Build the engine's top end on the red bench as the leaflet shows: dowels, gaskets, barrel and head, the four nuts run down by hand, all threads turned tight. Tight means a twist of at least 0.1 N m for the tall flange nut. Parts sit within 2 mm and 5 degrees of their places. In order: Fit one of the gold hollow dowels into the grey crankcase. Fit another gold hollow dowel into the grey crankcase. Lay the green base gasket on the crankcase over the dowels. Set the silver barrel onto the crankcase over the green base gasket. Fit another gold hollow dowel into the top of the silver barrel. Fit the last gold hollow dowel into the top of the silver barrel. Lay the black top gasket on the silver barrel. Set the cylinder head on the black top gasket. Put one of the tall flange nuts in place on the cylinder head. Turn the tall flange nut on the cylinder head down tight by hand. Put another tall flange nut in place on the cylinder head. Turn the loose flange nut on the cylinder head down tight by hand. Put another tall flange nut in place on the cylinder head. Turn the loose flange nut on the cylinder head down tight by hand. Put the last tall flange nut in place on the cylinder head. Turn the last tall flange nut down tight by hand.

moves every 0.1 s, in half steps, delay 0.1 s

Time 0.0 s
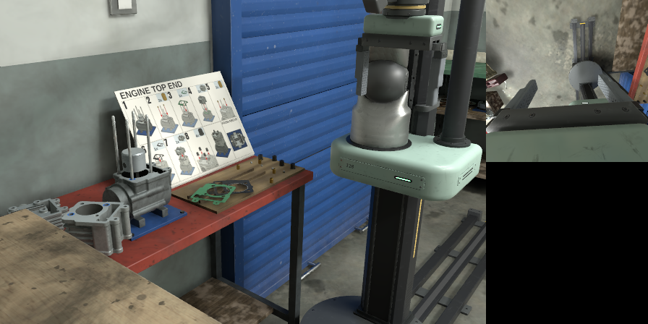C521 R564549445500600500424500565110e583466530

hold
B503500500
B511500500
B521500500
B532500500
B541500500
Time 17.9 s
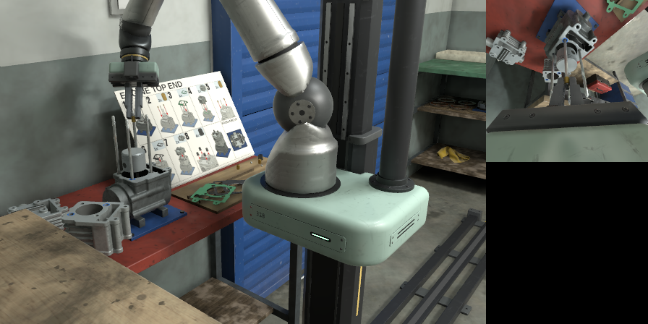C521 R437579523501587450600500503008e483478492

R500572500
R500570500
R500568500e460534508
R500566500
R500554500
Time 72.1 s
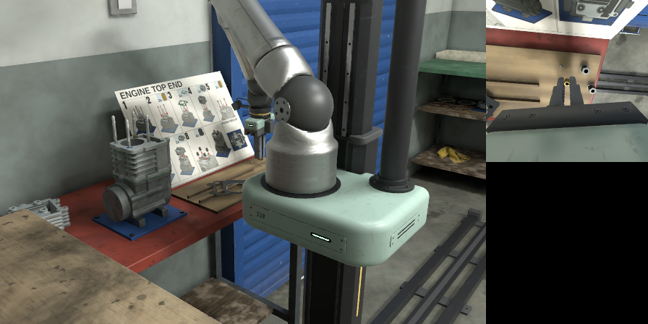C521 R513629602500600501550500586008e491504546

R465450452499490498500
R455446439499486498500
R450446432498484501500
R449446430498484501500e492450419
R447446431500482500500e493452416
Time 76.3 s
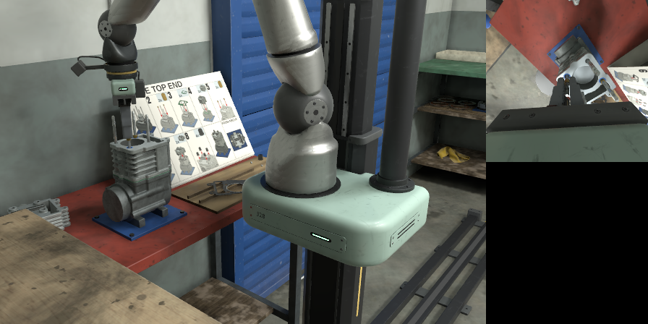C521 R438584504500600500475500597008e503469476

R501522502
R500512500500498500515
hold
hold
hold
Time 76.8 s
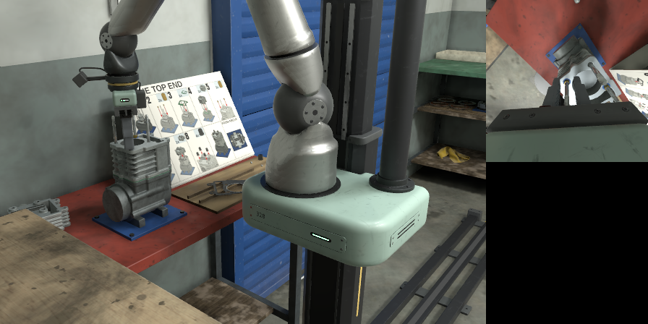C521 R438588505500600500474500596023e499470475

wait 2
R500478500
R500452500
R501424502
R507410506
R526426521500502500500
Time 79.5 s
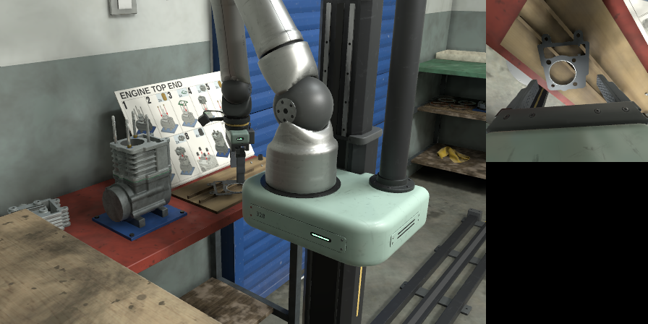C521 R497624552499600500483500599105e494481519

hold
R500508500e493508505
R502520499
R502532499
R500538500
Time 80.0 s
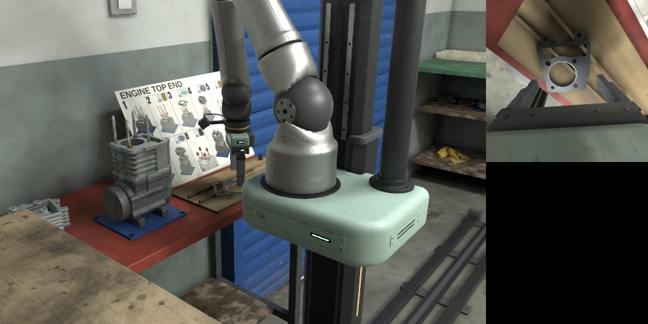C521 R497627552500600500483500599105e494482521

R500534500
R500524500
hold
R500502500
hold
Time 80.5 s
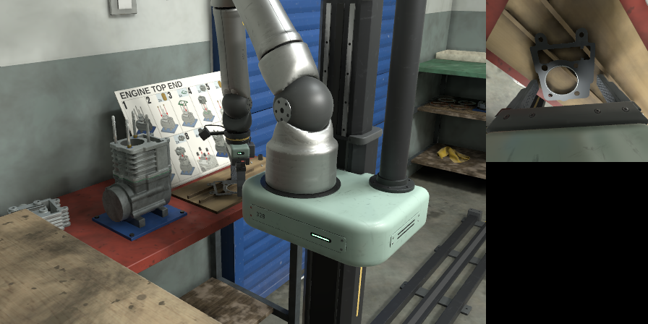C521 R497634552500600500483500599105e496487530

R500500500500500500484
hold
hold
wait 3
R500492500
R500484500
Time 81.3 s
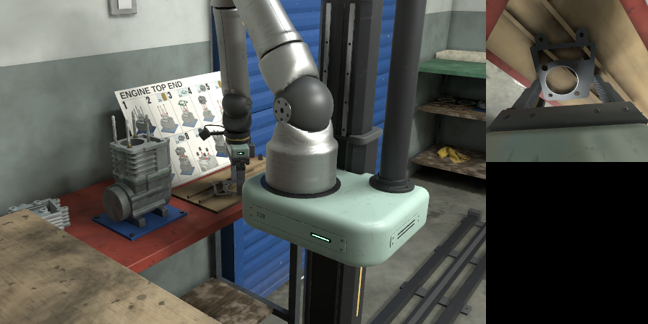C521 R497634552500600500483499599093e496487530

R499474498500502500500
R497466497500506500500
R491462493499516498500
R482460488499524498500
R476458484500530500500
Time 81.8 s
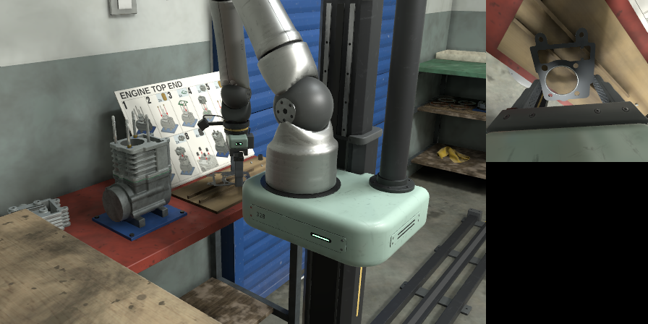C521 R496626551500600500489500599093e493482520

R475456482500534500500
R473456483500536500500
R473456483500536500500
R475456482500536500500
R475456482500536500500
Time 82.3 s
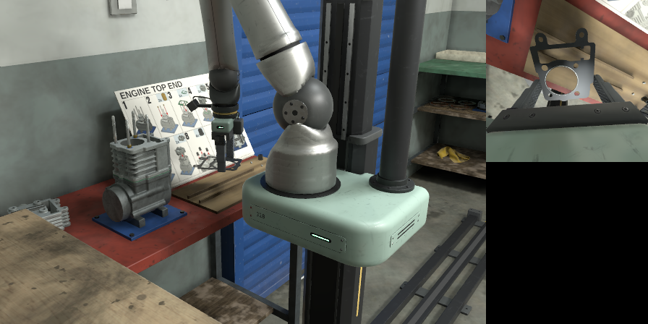C521 R489614546500600500521500598093e490477501

R473456483500536500500
R473456483500538500500e509488444
R475458482500538500500e513490447
R474458480500536500500
R475456482500536500500
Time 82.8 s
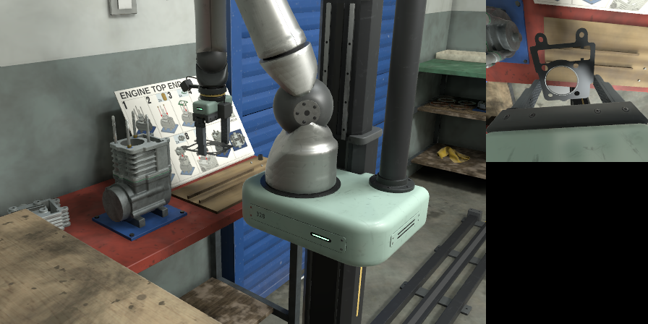C521 R482602541500600501554500584093e493472485

R473456483500536500500
R473456483498536501500
R473456481498536501500
R473456481500536500500e506502452
R473458481500536500500
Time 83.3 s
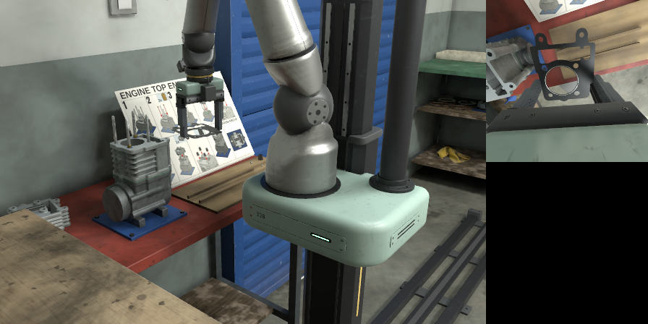C521 R475589536500600500579500561093e499470474

R473458483500536500500
R475456482500536500500
R474456480500536500500
R475456482500536500500
R473456483500536500500
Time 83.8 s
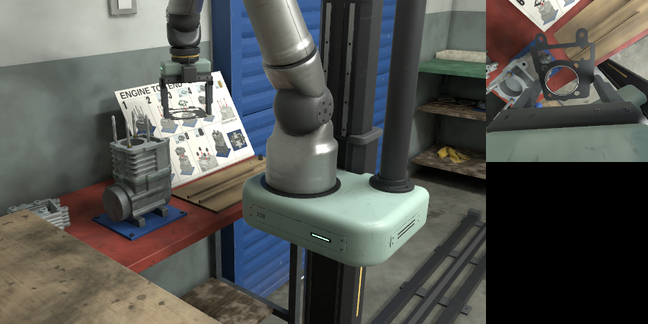C521 R467577531500600501595500530093e498473459

R473458481500536500500
R473464481497536499500
R470470480498536501500
R467480479500536500500
R466492475500536500500
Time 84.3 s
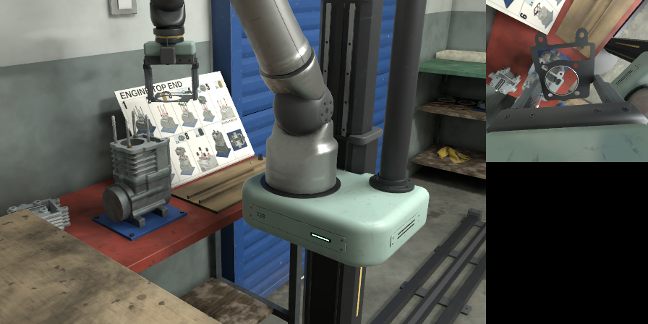C521 R459566526500600500600500495093e492479447

R461504473500536500500
R460510471500536500500e465536469
R459514469500536500500e465538469
R457516470498536501500e469538472
R458516472498536501500
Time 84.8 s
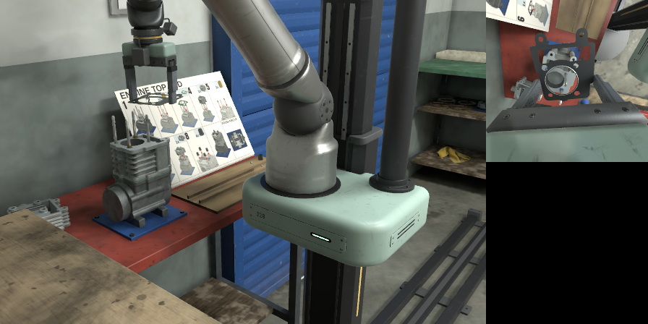C521 R449567519501600500592499461093e484488438

R460514471500534500500
R467510477500526500500
R478508483500518500500
R488506492500510500500
hold
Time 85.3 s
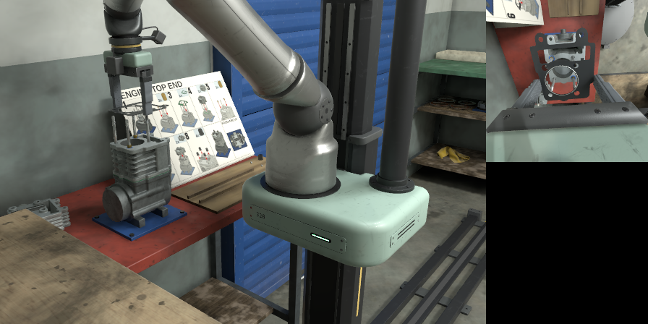C521 R439570512501600500577499437093e478497432

hold
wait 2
R500502500
R500504500501500502500
R501506502
R501510502
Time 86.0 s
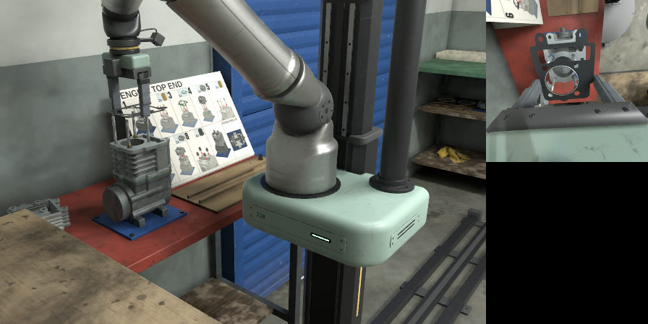C521 R439571512500600500576500436093e477497432

R500516500
R500522500
R500536500
R500550500
R500552500e480520500
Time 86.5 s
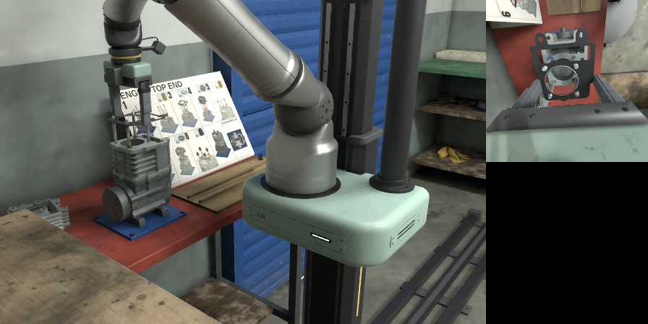C521 R439577512500600500577500436093e476498432

R500548500
R500534500
R500518500
R500508500
R500506500
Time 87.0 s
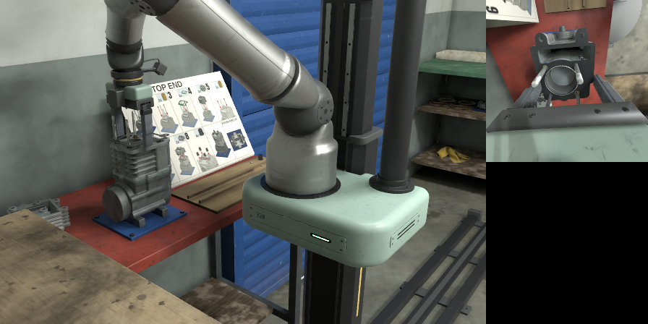C521 R439588512500600500577500436093e472502432

hold
hold
hold
R500500500500500500512
hold
hold
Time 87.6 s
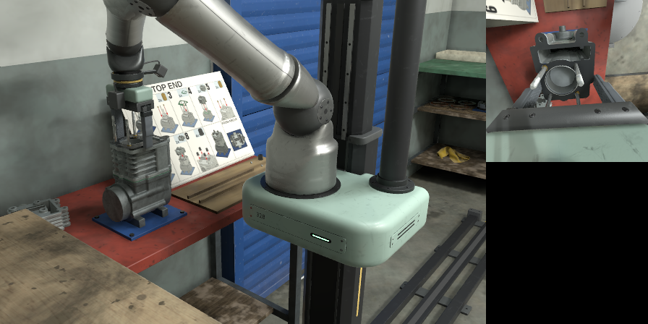C521 R439589512500600500577500436104e472502432

hold
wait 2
R500490500
R500480500
R494472496
R485468489500502500505
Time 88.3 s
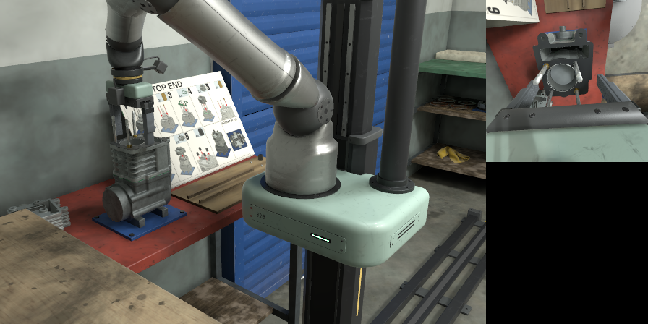C521 R438586512500600500576500436105e472501432

R462476477500504500500
R440490465500506500500e490522482
R423508461500506500500e478536483
R418526465500508500500
R417544478500508500500
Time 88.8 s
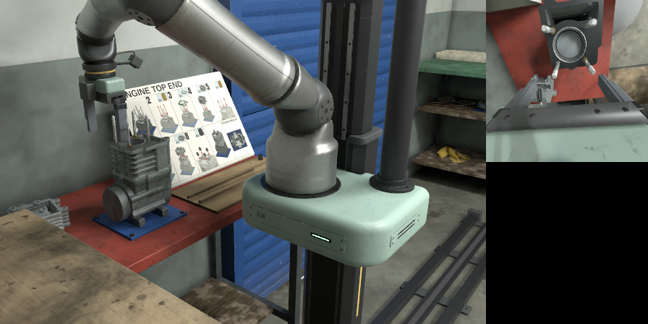C521 R424583504500600500573500432110e471505429

R417558487500508500500
R416566492498508501500
R420568495499508503500e448562520
R420568495501510502500
R417570494501510502500
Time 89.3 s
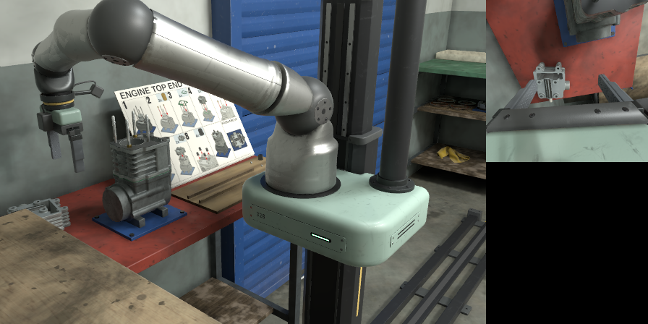C521 R401600501501600500568500426110e458520433

R418568495499508503500
R420564496499508503500
R436552497501506502500
R456538499501504502500
R477520501
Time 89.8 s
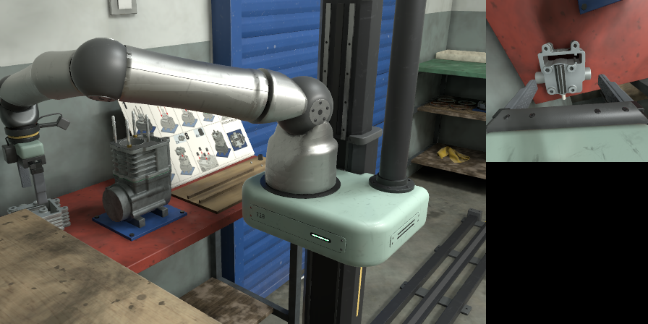C521 R381616500501600500562500422110e447535441

hold
R500498500
R500498500500500500500
hold
R500502500e499506498
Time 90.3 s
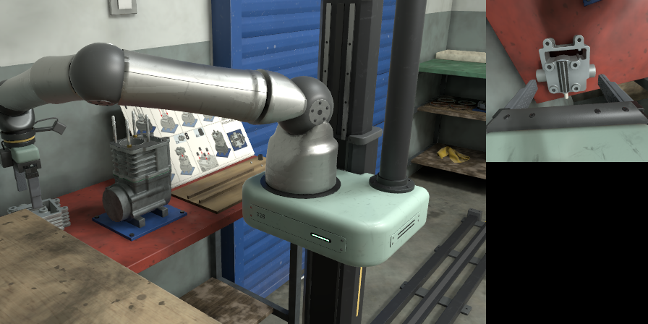C521 R379618500500600500562500421110e446537443

R500510500e498512496
R501520502
R501532502
R502538499
R502534499
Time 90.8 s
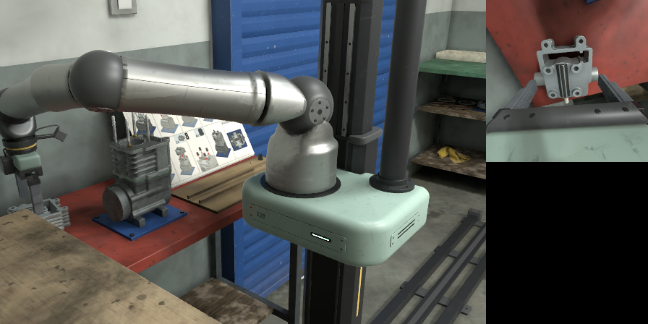C521 R379623500500600500562500421110e445540443

R501526502
R500512500
hold
hold
R500502500500500500460
R500502500500500500460
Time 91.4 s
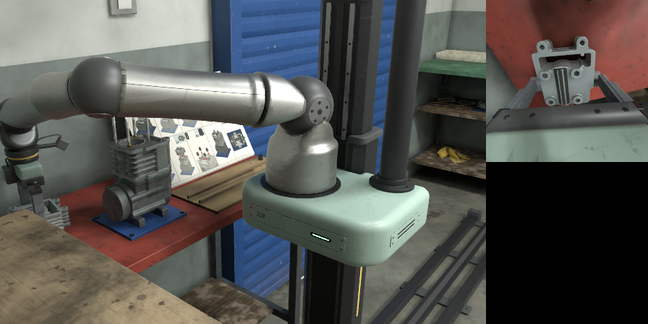C521 R379627500500600500562500421110e445543443

R500502500500500500460
R500500500500500500490
R500500500500500500490
R500500500500500500490
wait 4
R500492500
R500484500
R503466501e503490497
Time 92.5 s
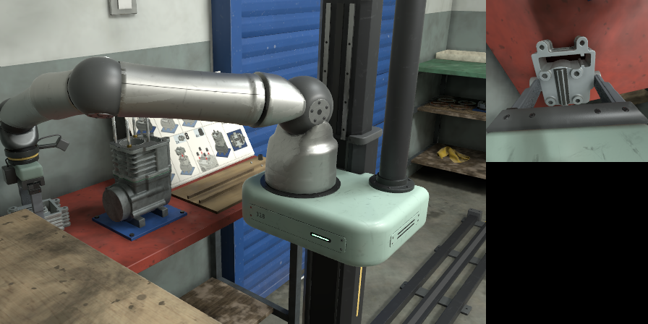C521 R379628500500600500562500421093e445543443

R505448502500500500500
R515430500500498500500
R526406500500496500500
R534394499500494500500
R537394500500494500500e532440482
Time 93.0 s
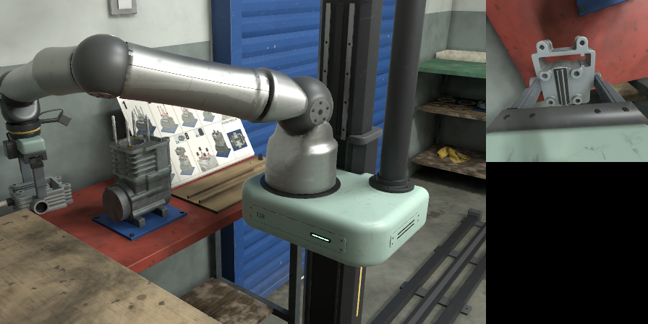C521 R384610500500600500563500423093e448534440

R539396499500494500500
R541396500500494500500
R541394500500494500500
R539394499500494500500e537446491
R537394500500494500500
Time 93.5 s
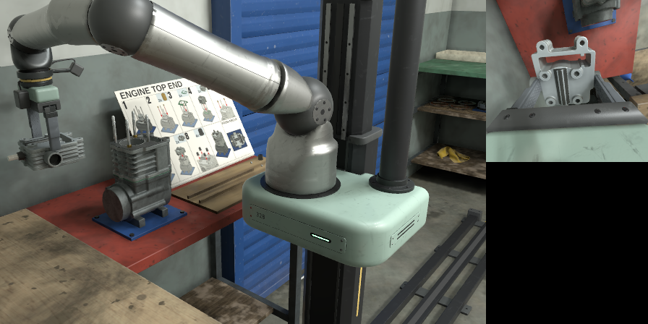C521 R395582500500600500568500426093e458516437

R539396501
R545404503500494500500
R549418508500494500500e537458495
R558438515500494500500
R568460523501494502500
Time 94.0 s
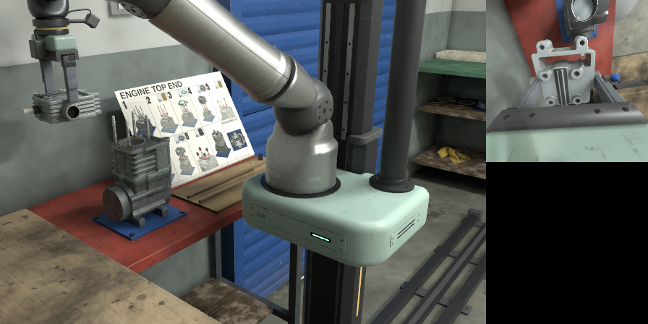C521 R407558501500600500571500430093e468503435

R580482531500494500500
R589500536500494500500
R592512539500494500500e533478495
R592514539500496500500
R573510534502496499500
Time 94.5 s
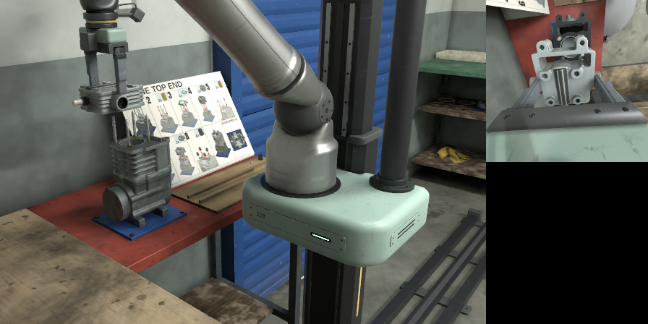C521 R431558510499600500575500434093e479494434

R551506524
R526502511
R508496503
hold
hold
R500496500
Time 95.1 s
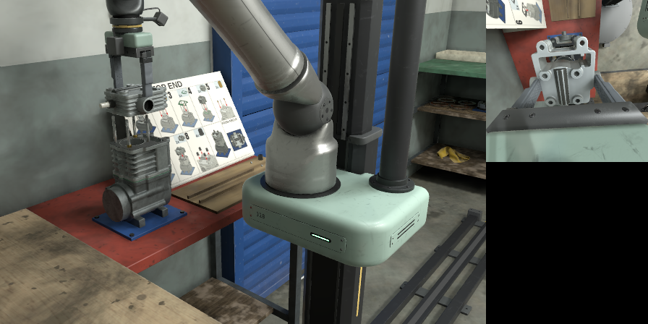C521 R440560514500600500576500435093e483491434

R500498500
R500502500
R500504500500498500500
R500508500
R500512500
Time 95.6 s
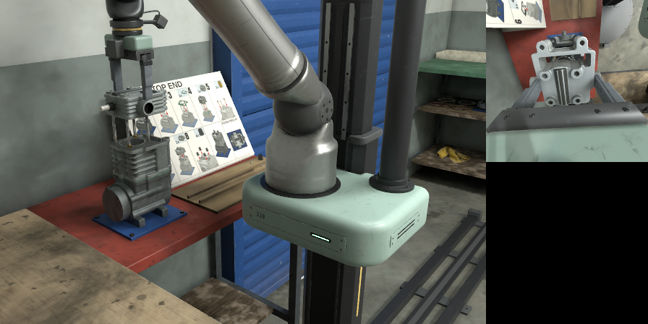C521 R440562514500600500577500436093e482491434

R500524500
R500534500
R500544500
R501546502
R500532500e486512502
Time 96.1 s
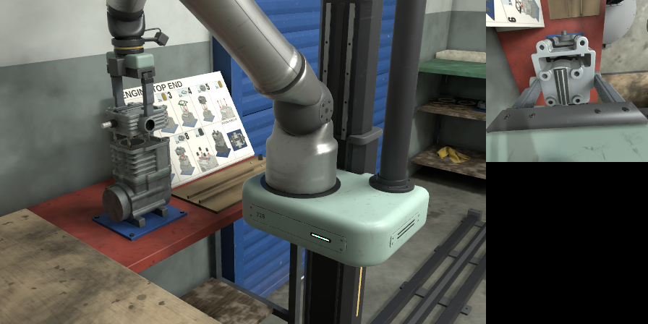C521 R440573514500600500577500436094e480493435

R500518500e488510498
R500510500
R500506500
R500502500
R500500500
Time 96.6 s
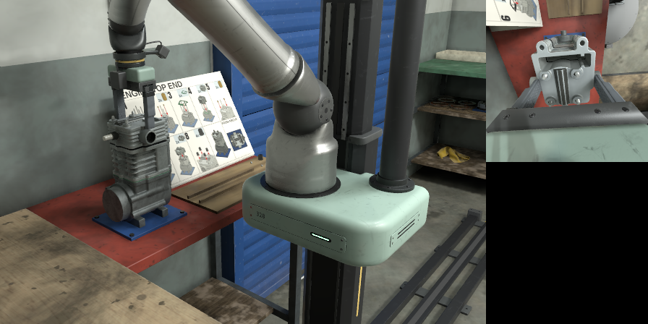C521 R440578514500600500577500436094e477495435

hold
hold
R500502500500500500516
hold
hold
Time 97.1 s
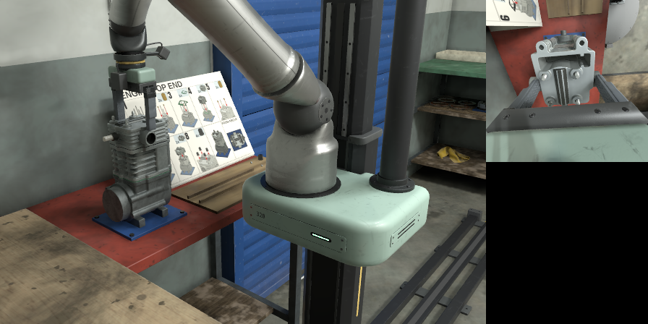C521 R440579514499600500577501436110e477495435

hold
hold
hold
R502492499
R502482499
R503470503499498498500
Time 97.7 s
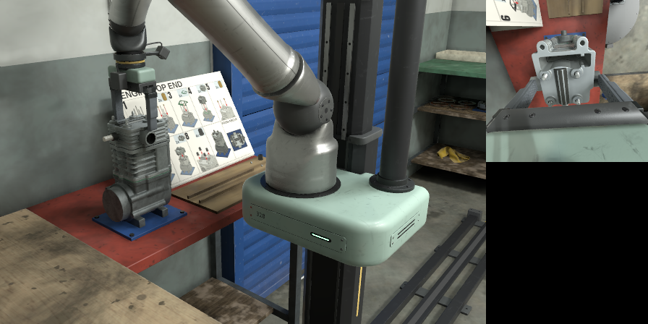C521 R440578514499600500577501436110e477495435

R506466510500494500500
R517470525500484500500
R529478538500476500500
R536484550500470500500
R540488555500464500460e510468550
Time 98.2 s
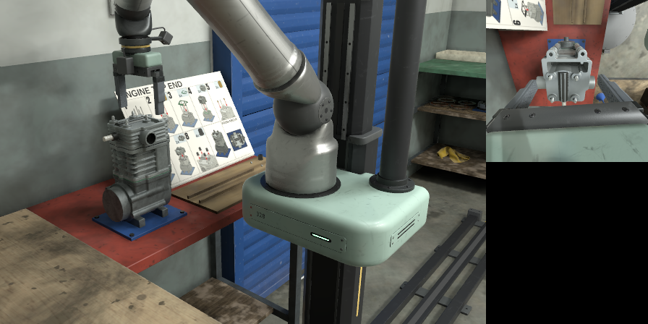C521 R444571519500600500583500445110e481490439

R541494557500464500460
R540500555499464498460
R540508555500464500460
R539516553500464500470
R539524551502464499500
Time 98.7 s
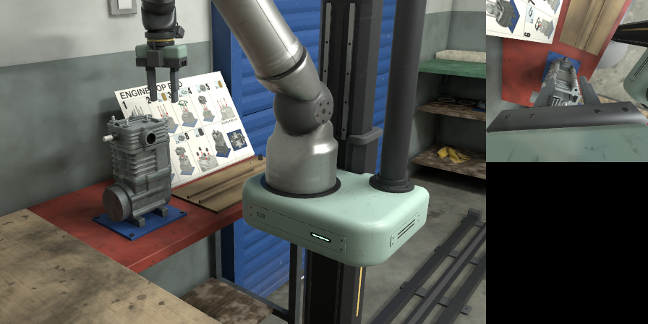C521 R455570534500600499597500476030e484480454

R537530552502464499500
R536534550500464500500
R536536550500464500500
R538536549500464500500e493498557
R538534549502464499500
